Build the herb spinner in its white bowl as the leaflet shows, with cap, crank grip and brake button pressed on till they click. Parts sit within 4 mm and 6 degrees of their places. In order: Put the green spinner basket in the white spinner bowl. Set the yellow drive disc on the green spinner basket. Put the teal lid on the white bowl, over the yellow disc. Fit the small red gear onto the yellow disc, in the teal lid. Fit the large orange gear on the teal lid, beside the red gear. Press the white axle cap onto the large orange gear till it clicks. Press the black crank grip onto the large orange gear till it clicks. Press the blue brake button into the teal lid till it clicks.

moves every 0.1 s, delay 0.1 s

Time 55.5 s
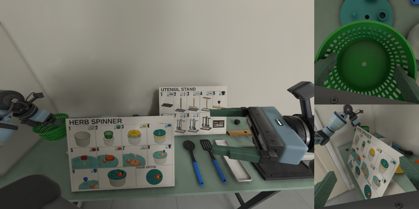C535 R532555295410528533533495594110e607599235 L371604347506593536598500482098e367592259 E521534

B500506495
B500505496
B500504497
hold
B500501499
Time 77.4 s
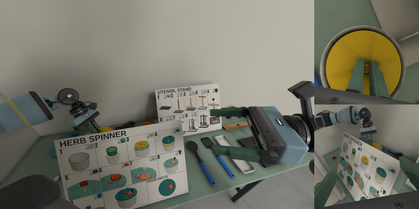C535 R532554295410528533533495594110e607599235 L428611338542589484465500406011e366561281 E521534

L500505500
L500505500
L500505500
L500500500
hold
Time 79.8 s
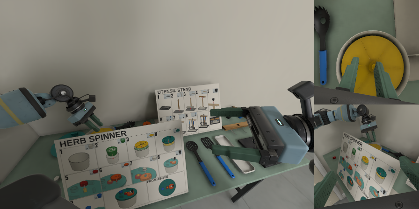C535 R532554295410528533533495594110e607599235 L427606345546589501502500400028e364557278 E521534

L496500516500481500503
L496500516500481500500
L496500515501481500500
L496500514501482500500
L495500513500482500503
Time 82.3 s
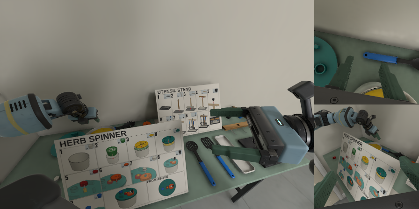C535 R532554295410528533533495594110e607599235 L407612363489588547597500523045e364559278 E521534

L487507491501481501500
L486508491501482500500
L485508490500482500500
L485508489500481501500
L485509488500481501500
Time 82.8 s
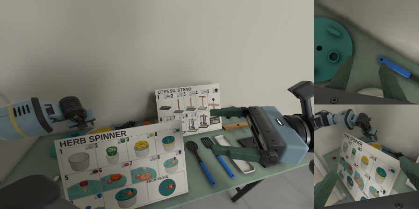C535 R532554295410528533533495594110e607599235 L400616358473587541583500555045e364560278 E521534

L484509487500482500500
L483509487501482500500
L482510487501481501500
L481511488500481501500
L482509491500483501500
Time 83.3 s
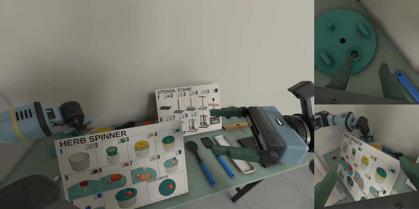C535 R532554295410528533533495594110e607599235 L391621351460587530558499581045e363560277 E521534

L489505495500490501500
L497502498
hold
hold
L497509502497501495500
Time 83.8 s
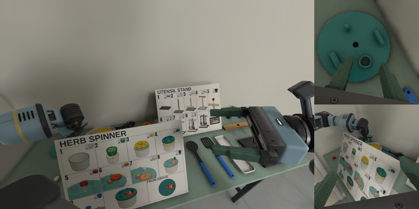C535 R532554295410528533533495594110e607599235 L386624348454586523544500590045e363561277 E521534

L494519503495502490500
L493523504495502490500
L495522503496502492500
L498518501498502495500
L500513500
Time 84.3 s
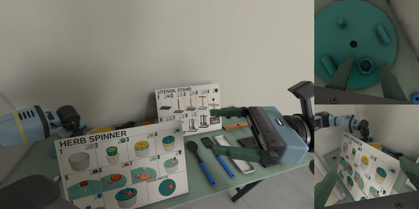C535 R532554295410528533533495594110e607599235 L383634350468593517547500588045e363561277 E521534

L500507500500500500500
hold
hold
L500499500500500500460
L500500500500500500460
L500500500500500500460
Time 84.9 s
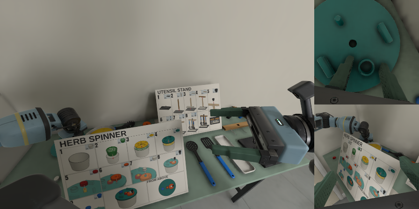C535 R532554295410528533533495594110e607599235 L383636350469594517548500588045e364562277 E521534

L500500500500500500470
hold
hold
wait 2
L501483500500498500500
L504465500500497500500
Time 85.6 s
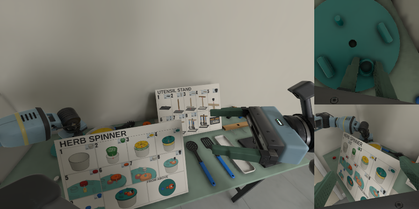C535 R532554295410528533533495594110e607599235 L383636350469594517547500588025e364562277 E521534

L511454500500500500500
L517452500500504500500
L522451500500509500500
L526453500500514500500
L528459500500517500500e503498506
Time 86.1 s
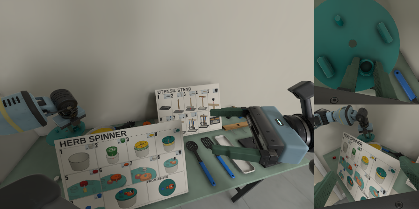C535 R532554295410528532533495594110e607599235 L392610350470593520554500584025e363557276 E521534

L527465501499518500500e504498508
L526471501500519500500e504502506
L524477500500519500500e504504506
L522483499500519500500e504502506
L521483500500519500500e503500505
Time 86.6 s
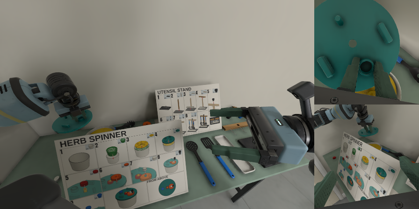C535 R532555295410528532532495594110e607599235 L406594350479593528580500560025e365557280 E521534

L521487499500519500500
R501499500500501500500 L519489499500518500500
R504500503499507498500 L518492499500519500500
R507498505498514496500 L517493499500519500500
R508497506497517495500 L516495498500519500500
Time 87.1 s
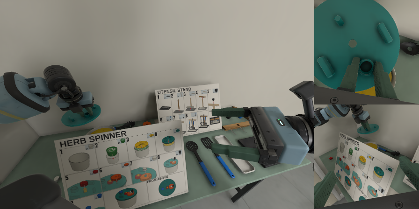C535 R533555296413530539539496592110e608598234 L416587349490593534596500527025e366558282 E521534

R508497507497518495494 L515497498500519500500
R508498508497517496500 L514499498500519500500
R508498507496517496492 L513500498500519499500
R510498507496517495500 L512500498500518500500
R511497507496517496496 L511501497500518500500
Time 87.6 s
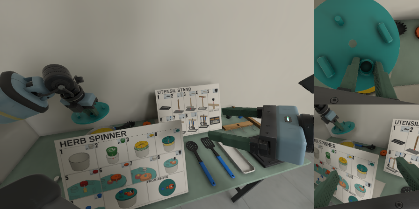C535 R537553300433540563567496574100e613591235 L424586348503593536600500491025e366557282 E521534

R512498507495517496500 L511503497500519500500
R514499506495517496496 L509504497500519500500
R515500505495518497500 L508504497500519500500
R517500505494518498497 L508504497500519500500
R518501504494517498500 L507505497500519500500
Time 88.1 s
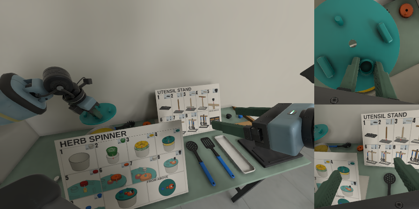C535 R545553304460550577588497548089e615583239 L430588347515593532590500456025e365557280 E521534

R520502503494517498496 L505506496500518500500
R521503503494517498500 L504506496500518499500
R521503502495518498497e504484504 L504506496500519499500
R521505501495518499500e510477498 L503507496500519500500
R523506500494518500496e513472493 L501506496500519500500
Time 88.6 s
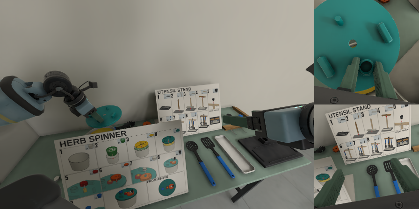C535 R556554305488559580599498517082e616574242 L432591344526593524568500427025e364556278 E521534

R523506499494517500500e513471491 L500505496500519500500
R523507498494517500496e512473491 L500506495500519500500
R522509498494518501500e510474492 L498507495500519500500
R522509497495518501500e508475492 L496506496500519500500
R521509496495517502500e506477492 L495505496500519500500
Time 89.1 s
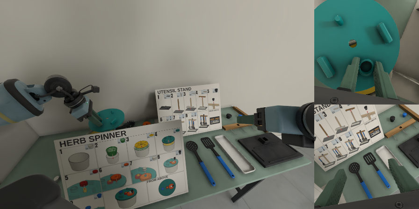C535 R568558305514568572599499483074e622560237 L432595342533593513538500407025e363556278 E521534

R519510496495517502500e504478494 L495504495500519500500
R518510496495518502500e503479496 L494503495500519500500
R517510495495518503500e500477497 L492503495500519500500
R515509495495518503500e501479497 L491503496500519500500
R513507495496518503500e499479499 L490502496500519501500
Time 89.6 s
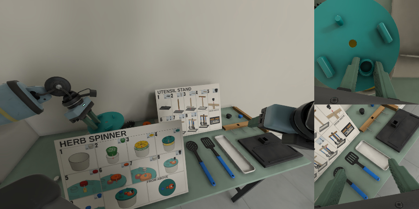C535 R579563303533575558587499451074e625548234 L429597340536593501502500400025e363556278 E521534

R511505495496518503500e497479501 L490502496500519500500
R510502495497518503500e496477501 L490501496501519500500
R509499496497518503500e494475501 L490504496500519500500e500499501
R508497496497518503500e493474501 L491508497500518500500e503504504
R508494497498518503500e492474501 L493514498500516500500e503507505
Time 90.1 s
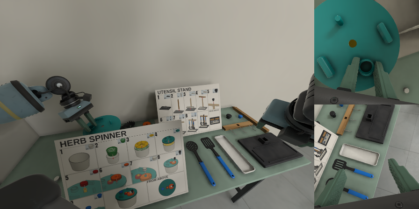C535 R585565300545580539565500424074e623535234 L423599337534593488466500406025e364556279 E521534

R507491498499517503500e491474500 L495519498500513500500
R504494499499510502500e494484500 L498513499500507500500
R501497499
hold
hold
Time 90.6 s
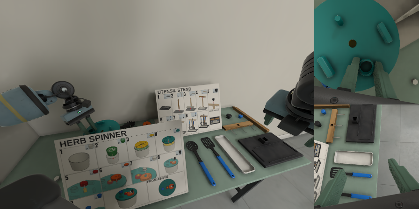C535 R587562299550582528550500413074e620525234 L421605337531593483452500412025e365559280 E521534

L500500500
L498500500
L495500499
L494500499
L494500499
L494500499
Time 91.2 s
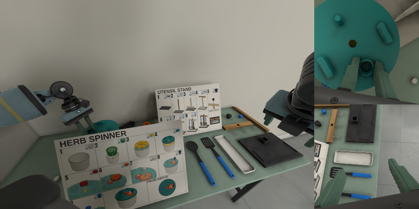C535 R587562299549582528550500413074e620525234 L420605336531593483452500412025e364558279 E521534

L495500499
L495501499
L495501499
L497503499
L499504499
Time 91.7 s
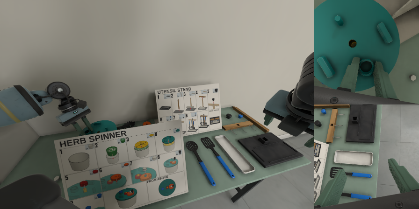C535 R587562299549582528550500413074e620525234 L417605336531593483452500412025e363556277 E521534

L500505500
L500505500
L500506500
L500505500
L500505500
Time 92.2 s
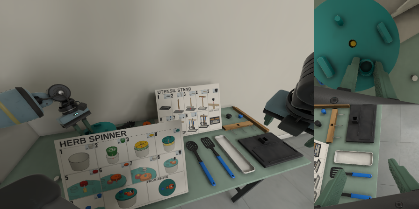C535 R587562299549582528550500413074e620525234 L417608336531593483452500412025e363556277 E521534

L500505500
L500505500
L500505500
L500506500
L500506500
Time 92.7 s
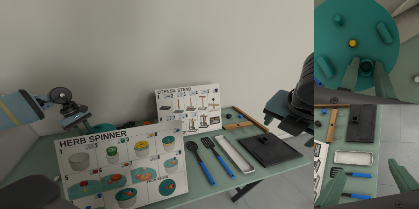C535 R587562299549582528550500413074e620525234 L417611336531593483453500412025e363557277 E521534

L500505500
L500505500
L500506500
L500500500
hold
